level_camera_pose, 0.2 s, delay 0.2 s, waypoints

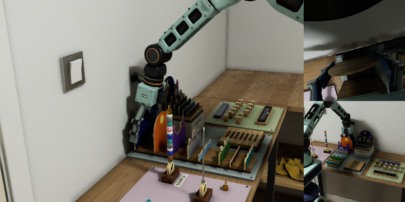R -47 506 1170, -21 97 10, 43 0 90, 119. Camera 561, -1 32 95, 100 3 0
R488626543479597510543500590119

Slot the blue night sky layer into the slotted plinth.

R488619543479597510543500590110
